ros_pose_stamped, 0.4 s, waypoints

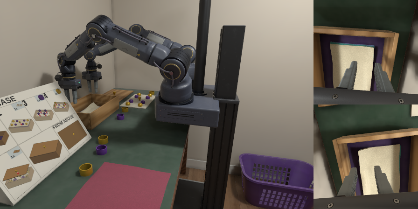R 638 -92 128, 0 1 -100, -100 0 0, 32. L 633 130 124, 0 1 -100, 100 -1 0, 32. Base. Camera -74 1034 464, 24 -92 -32, -97 -25 2
right_pose: {position: {x: 0.6376, y: -0.0922, z: 0.1283}, orientation: {x: -0.706, y: 0.708, z: 0.002, w: 0.002}}
right_gripper: {position: 0.0318}
left_pose: {position: {x: 0.6328, y: 0.1304, z: 0.1238}, orientation: {x: -0.710, y: -0.705, z: -0.001, w: 0.003}}
left_gripper: {position: 0.0318}
base: {forward: 0.0000, left: 0.0000, turn_left: 0.000}

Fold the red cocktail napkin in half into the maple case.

right_pose: {position: {x: 0.5913, y: -0.0921, z: 0.1571}, orientation: {x: -0.704, y: 0.710, z: -0.001, w: 0.001}}
right_gripper: {position: 0.0316}
left_pose: {position: {x: 0.5884, y: 0.1305, z: 0.1555}, orientation: {x: -0.708, y: -0.706, z: 0.001, w: 0.002}}
base: {forward: 0.0001, left: -0.0001, turn_left: 0.000}
